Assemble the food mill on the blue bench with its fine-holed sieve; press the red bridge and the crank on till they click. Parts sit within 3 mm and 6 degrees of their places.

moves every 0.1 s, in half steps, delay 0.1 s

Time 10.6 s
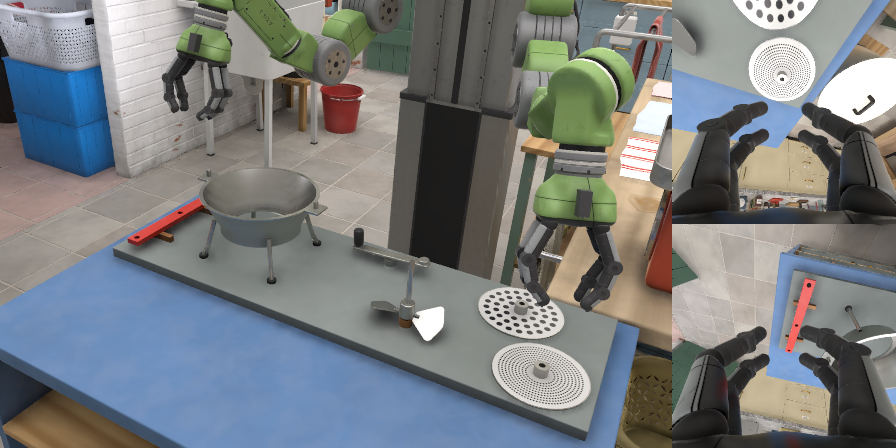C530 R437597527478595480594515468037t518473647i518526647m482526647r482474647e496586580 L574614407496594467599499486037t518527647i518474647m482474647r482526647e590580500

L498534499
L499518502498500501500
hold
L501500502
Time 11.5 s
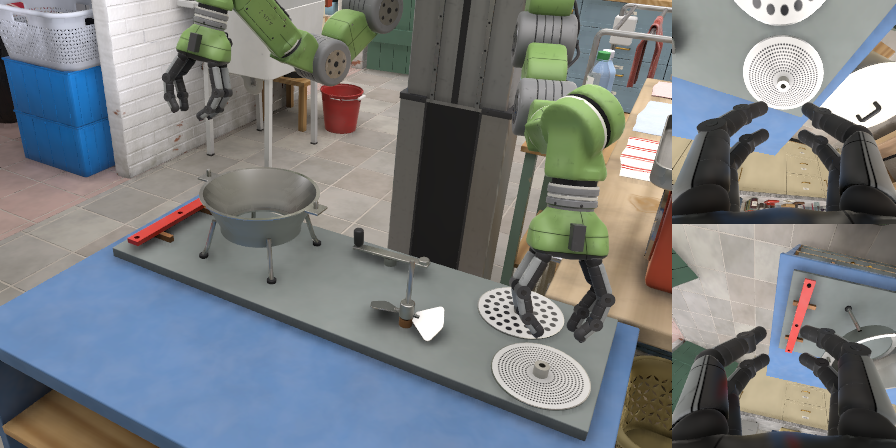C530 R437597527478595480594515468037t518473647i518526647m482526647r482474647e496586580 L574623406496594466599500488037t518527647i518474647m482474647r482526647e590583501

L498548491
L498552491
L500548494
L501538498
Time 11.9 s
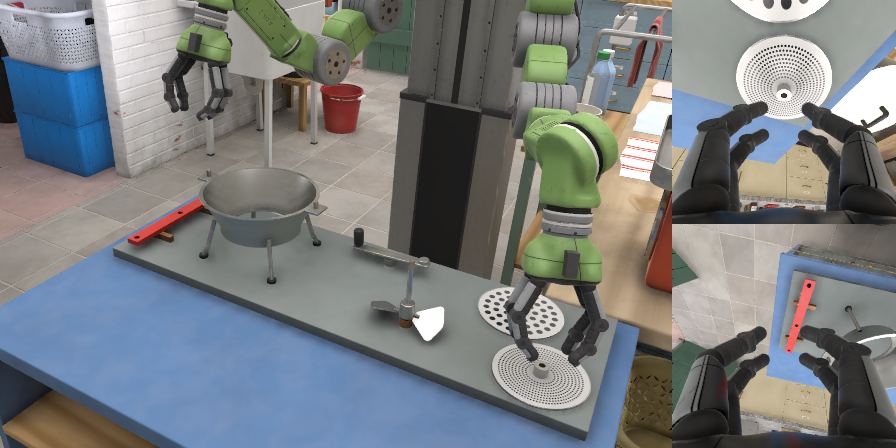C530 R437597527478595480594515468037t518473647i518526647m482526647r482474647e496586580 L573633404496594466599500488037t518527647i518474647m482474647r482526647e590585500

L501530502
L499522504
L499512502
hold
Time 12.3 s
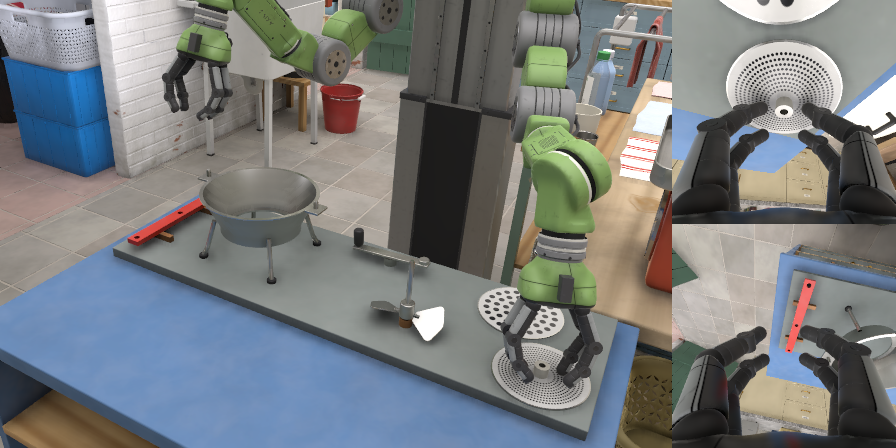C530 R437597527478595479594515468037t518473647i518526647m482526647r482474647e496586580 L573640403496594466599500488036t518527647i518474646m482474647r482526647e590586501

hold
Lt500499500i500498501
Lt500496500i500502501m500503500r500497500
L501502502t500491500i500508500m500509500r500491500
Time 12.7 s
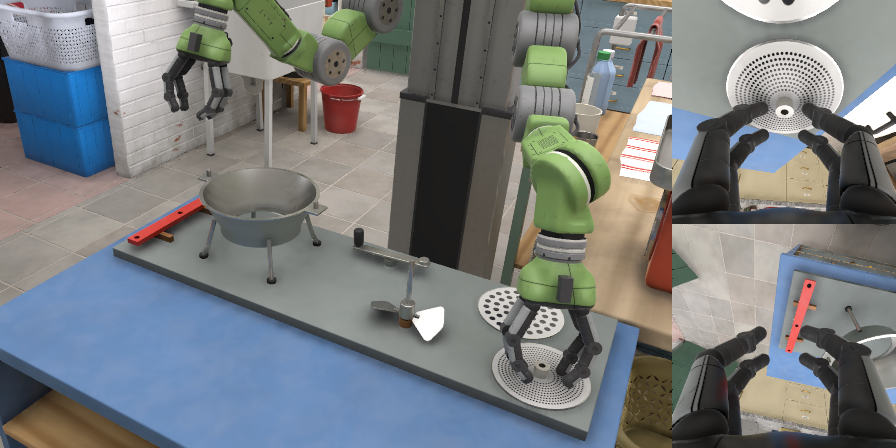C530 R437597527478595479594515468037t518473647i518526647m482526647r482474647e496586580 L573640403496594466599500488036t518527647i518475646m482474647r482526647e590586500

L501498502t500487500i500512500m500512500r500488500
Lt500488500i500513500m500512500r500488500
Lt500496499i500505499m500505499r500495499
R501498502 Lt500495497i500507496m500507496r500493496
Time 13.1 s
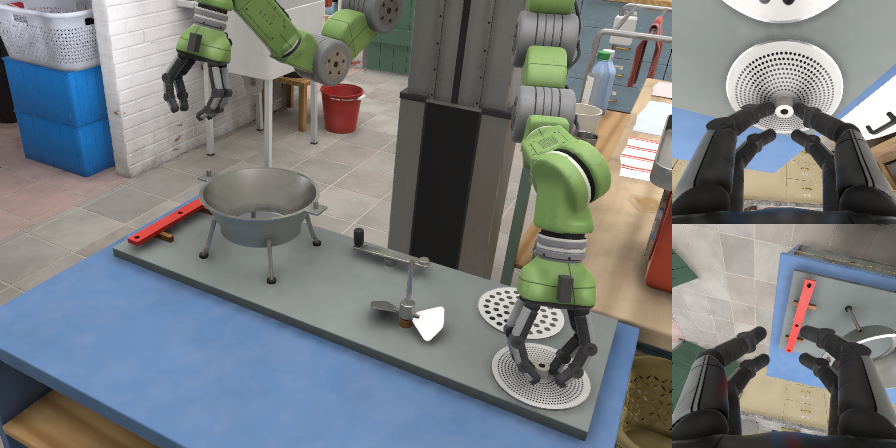C530 R437597527478595480594515468037t518473647i518526647m482526647r482474647e496586580 L573640403496594466599500488016t518515647i518484647m482485647r482515647e590586500

Lt500491495i500514493m500511494r500489494
Lt500494497i500509496m500506497r500494497
Lt500496498i500506498m500500501r500500501
L501496502m500498501r500502501
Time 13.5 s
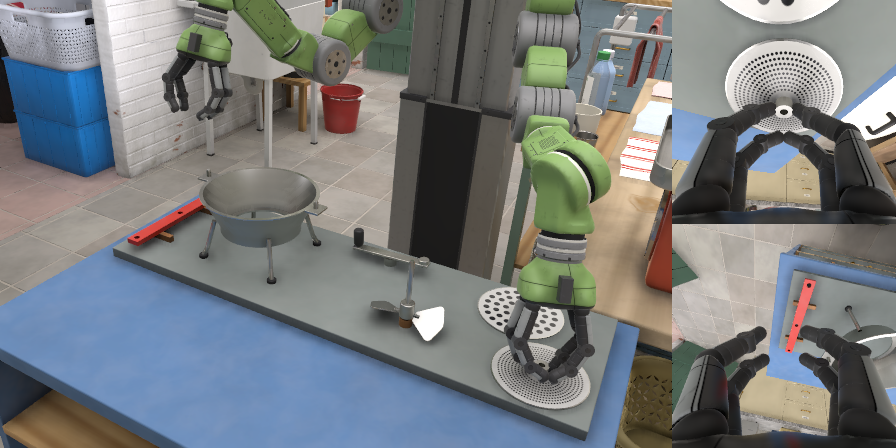C530 R437597527478595480594515468037t518473647i518526647m482526647r482474647e496586580 L573640403496594466599500488015t518515646i518485646m482492644r482508644e590586501

hold
L501490502t500494499i500507498m500501500r500499500
L499482502
L497468503
L491454508500502500500t500494498i500509498m500502500r500498500
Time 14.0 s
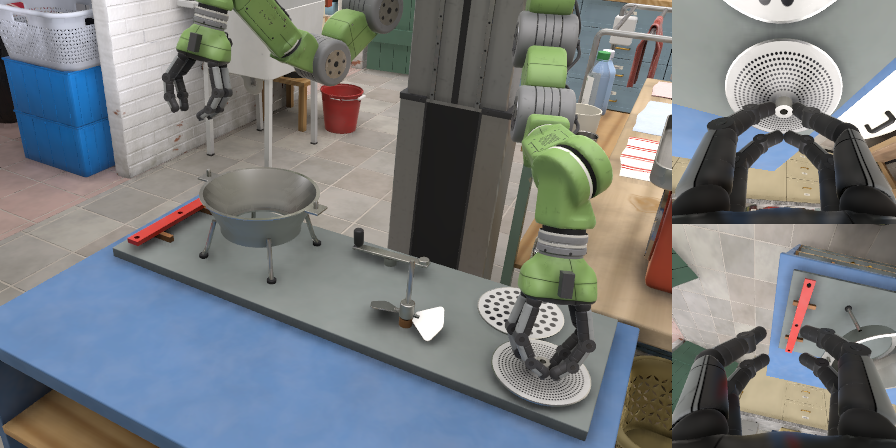C530 R437597527478595480594515468037t518473647i518526647m482526647r482474647e496586580 L573637404496594466599500488014t518515647i518484646m482492644r482508644e590586501

L483442516500506500500t500493497i500511496m500504499r500496499
L472428525500510500500t500491496i500513495m500505497r500495497
L459418531500512500500t500490496i500515494m500507497r500493497
L451412537500512500500t500489495i500517493m500508496r500492496
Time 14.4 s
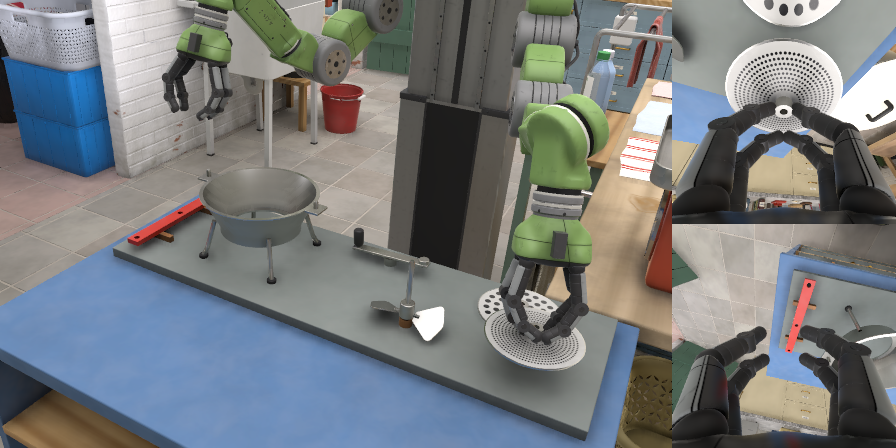C530 R437597527478595480594515468037t518473647i518526647m482526647r482474647e496586580 L568624407494594465599500483014t518514646i518484646m482494643r482506643e589584502

L443416543502514501500t500487494i500519492m500510495r500490495
L432430551502518501500
Re499502498 L424448558502522501500m500510495r500490495e475480520
L418460563500524500500
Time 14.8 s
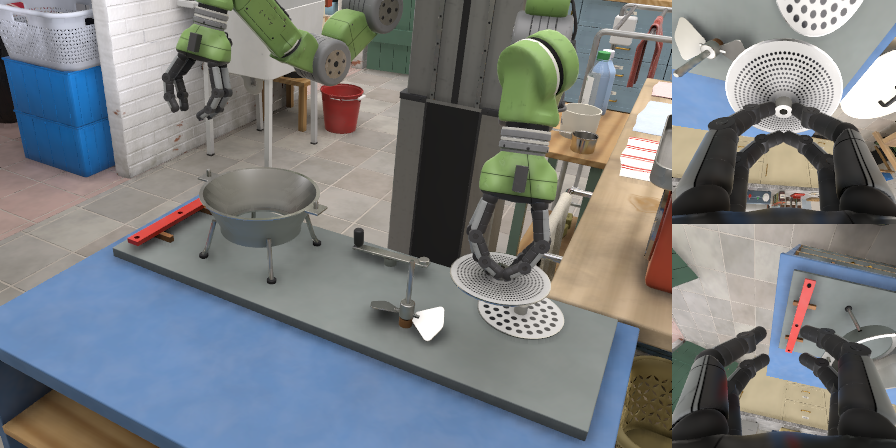C530 R437597527478595480594515468037t518473647i518526647m482526647r482474647e496586580 L555608417490594466596500472013t518514646i518485646m482494643r482506643e585581504

L415474566500524500500
L413486566502524501500
L413490566502524501500
L413496566502524501500
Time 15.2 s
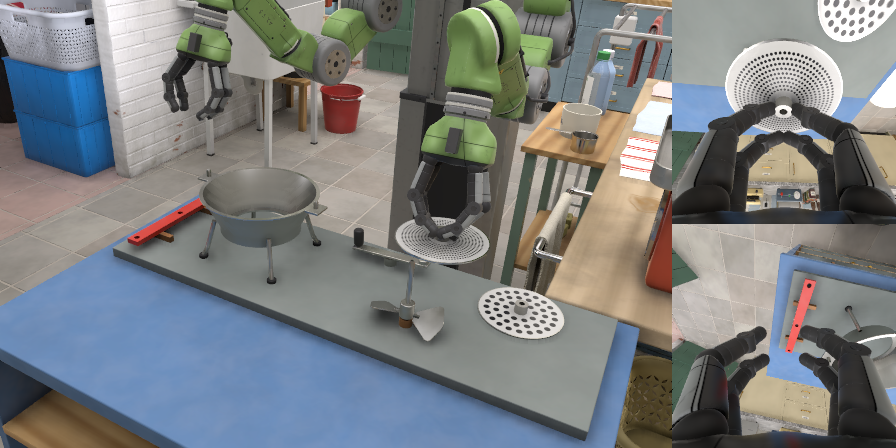C530 R437597527478595480594515468037t518473647i518526647m482526647r482474647e496586580 L536603431484594468589500455013t518514646i518485646m482494643r482506643e580579510

L413500566502524501500
L413498567500524500500
L415496568500524500500
L415498566502524501500
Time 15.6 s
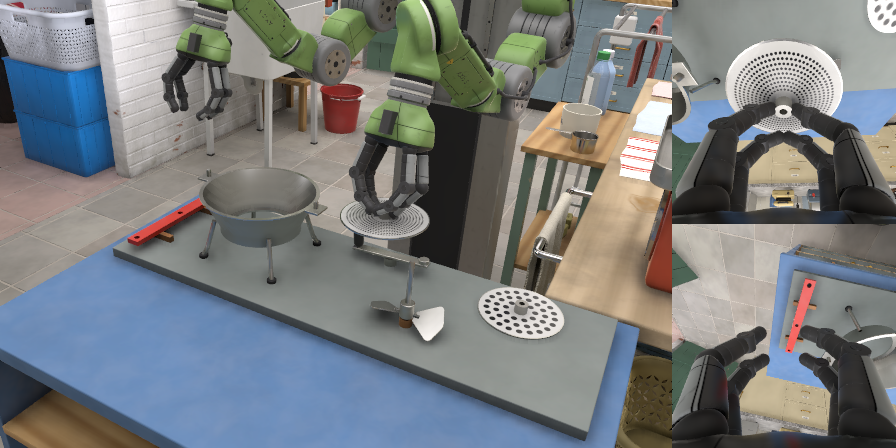C530 R437597527478595480594515468037t518473647i518526647m482526647r482474647e496586580 L517603446480594472580499440013t518514646i518485646m482494643r482506643e574580515

L413498566501524502500
L413498566499526502500
L416498564499524502500
L416498564502524501500
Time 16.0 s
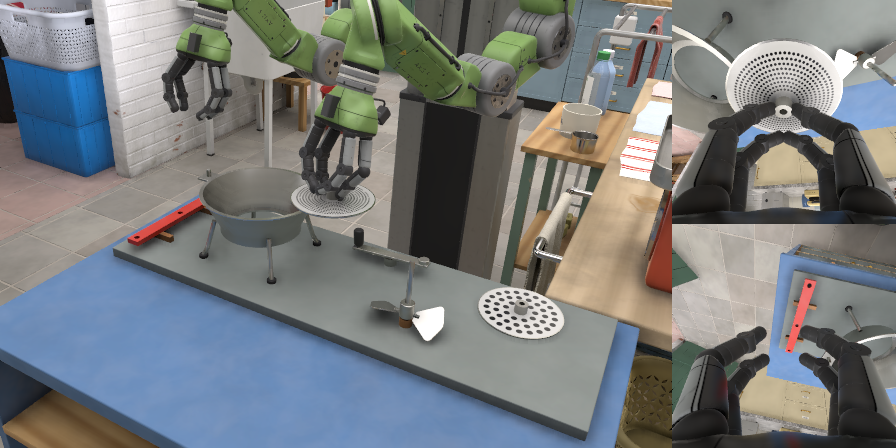C530 R437597527478595480594515468037t518473647i518526647m482526647r482474647e496586580 L497603460475594476567499426013t518514646i518485646m482494643r482506643e567579519

L415498566502524501500
L415498566499524502500
L423498560499522502500
L434500553501520502500
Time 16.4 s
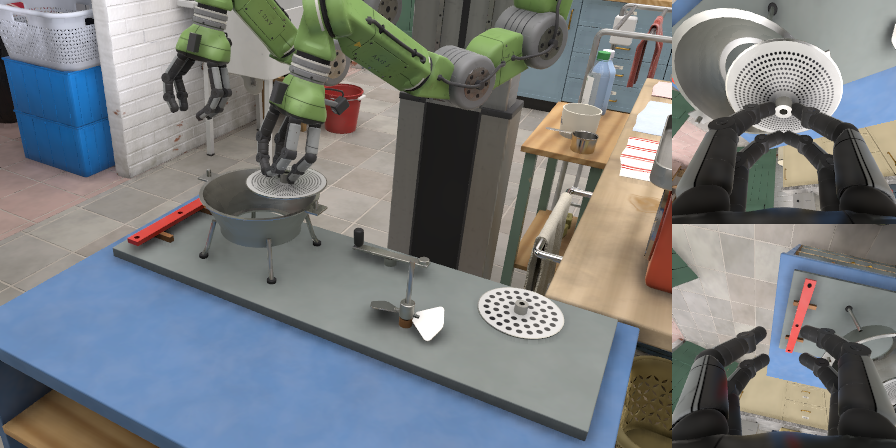C530 R437597527478595480594515468037t518473647i518526647m482526647r482474647e496586580 L478603474471594481554499416013t518514646i518485646m482494643r482506643e558577522

L453506538501514502500
L477516520499508502500
L494516506t500488495i500520491
L501508502
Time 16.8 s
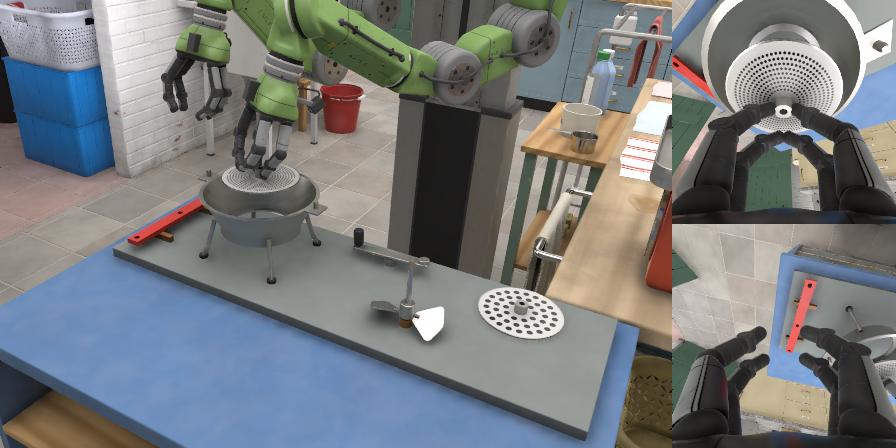C530 R437597527478595479594515468037t518473647i518526647m482526647r482474647e496586580 L469605481470594484546499411013t518514646i518485646m482494643r482506643e552575524

L504502501
L504500501
hold
hold
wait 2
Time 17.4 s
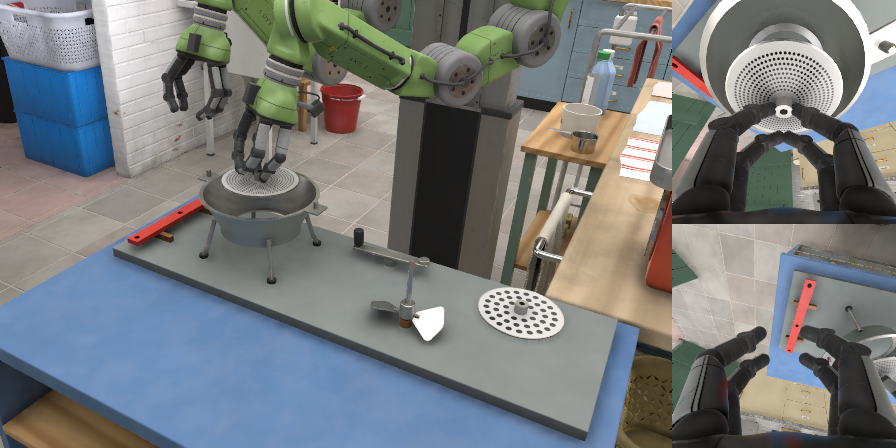C530 R437597527478595479594515468037t518473647i518526647m482526647r482474647e496586580 L469606481469594484546500411013t518514646i518485646m482494643r482506643e553576524

L504498499
hold
L504498499
hold
hold
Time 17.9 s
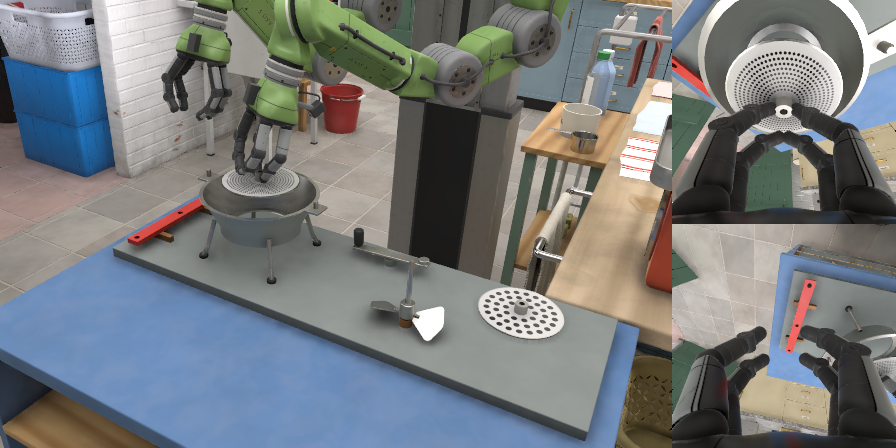C530 R437597527478595479594515468037t518473647i518526647m482526647r482474647e496586580 L469606481469594484546500411013t518514646i518485646m482494643r482506643e553576524

L502514501
L502532501502500501500
L502548501
L502556501501500502500
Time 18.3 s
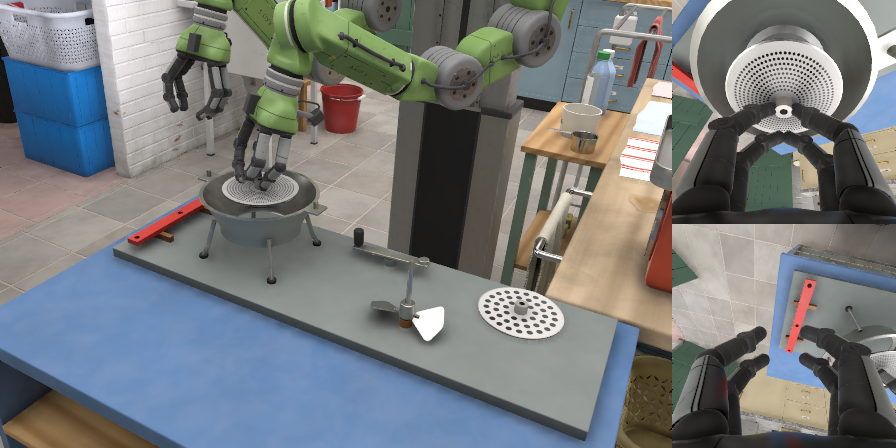C530 R437597527478595479594515468037t518473647i518526647m482526647r482474647e496586580 L469611481469594484546500411013t518514646i518485646m482494643r482506643e553578524

L502556501
L504548501
L504536501
L504524501
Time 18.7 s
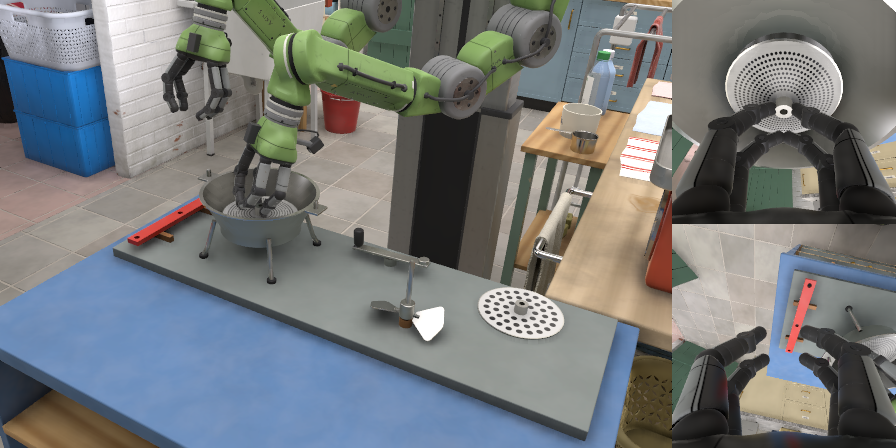C530 R437597527478595479594515468037t518473647i518526647m482526647r482474647e496586580 L469623481468594485546501411013t518514646i518485646m482494643r482506643e555582525

L504516501
L504514501
hold
L502500501
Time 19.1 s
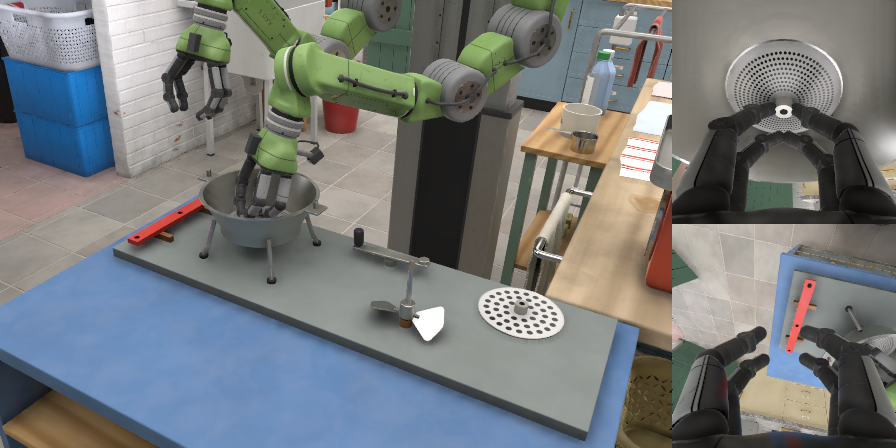C530 R437597527478595479594515468037t518473647i518526647m482526647r482474647e496586580 L469627481468594485546501411013t518514646i518485646m482494643r482506643e556584525

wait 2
Lt500494498i500510496m500505498r500495498
Lt501500500i500501500m500501500r500499500
Lt500501500i500499500m500499500r500501500
Lt500501500i500499500m500498500r500502500
Lt500502500i500498500m500498500r500502500
Lt500503500i500498500m500497500r500503500
Lt500509500i500492500m500488502r500512502
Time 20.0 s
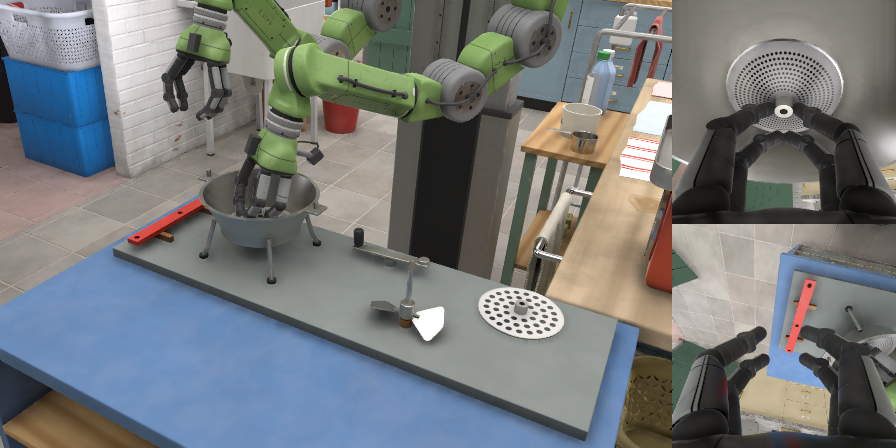C530 R437597527478595479594515468037t518473647i518526647m482526647r482474647e496586580 L469627481468594485546501411018t519516647i518482647m482492644r482508644e556584525

Lt500510500i500491500m500485502r500515502
Lt500509500i500494500m500486502r500514502
Li500497500
Lt500501500
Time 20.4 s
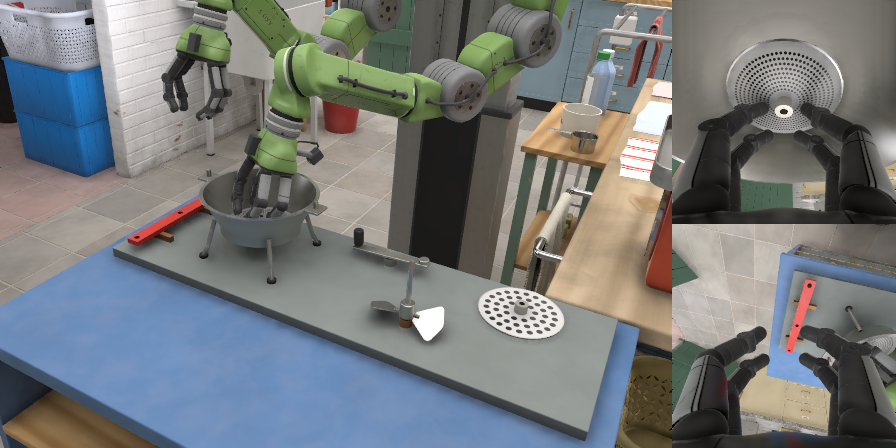C530 R437597527478595479594515468037t518473647i518526647m482526647r482474647e496586580 L469627481468594485546501411036t519526647i518474647m482478646r482522646e556584525

Lm500498501r500502501
L504488501t500499500
L504470499
L513452491500502500500t500499500
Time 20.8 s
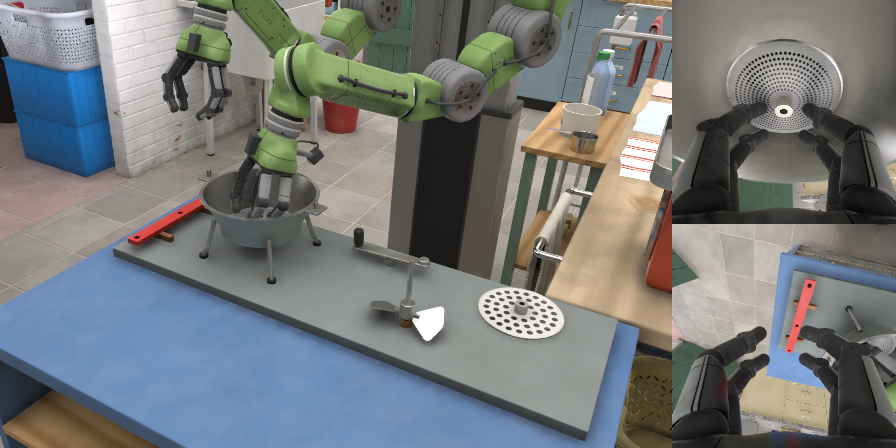C530 R437597527478595479594515468037t518473647i518526647m482526647r482474647e496586580 L469626481468594485546501411038t519527647i518474647m482474647r482526647e556583525

L531438480500504500500
L550434467500504500500
L563434458501506498500
L573438451501506498500
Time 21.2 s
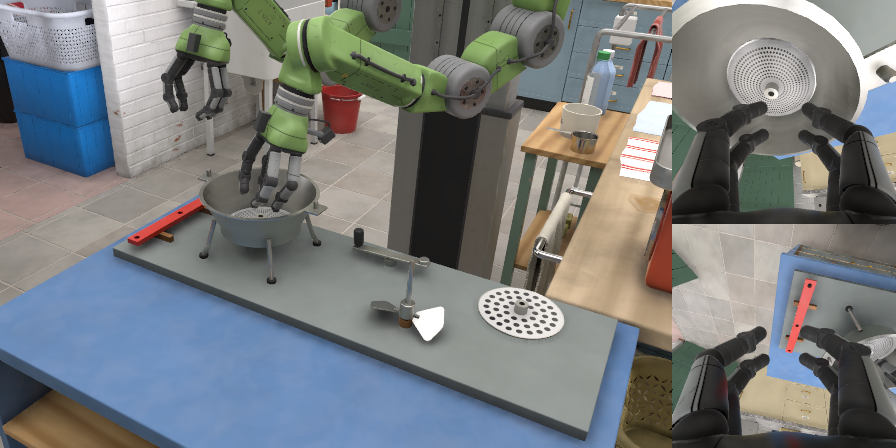C530 R437597527478595479594515468037t518473647i518526647m482526647r482474647e496586580 L475614477467593485544501410037t519527647i518474647m482474647r482526647e558581523

L580444445501506498500
L583458441501508498500
L588472439499510498500
L589484439499510496500
